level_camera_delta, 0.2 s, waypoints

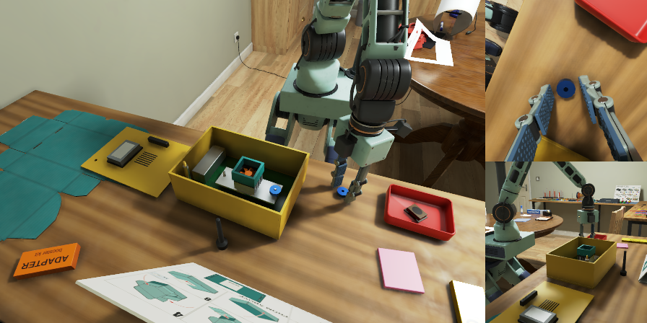R 224 515 419, 0 100 0, 38 0 -92, 40. Base. Camera 545, -3 71 71, 100 4 0

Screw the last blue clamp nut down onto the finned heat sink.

R500503500499499501500 B500500500
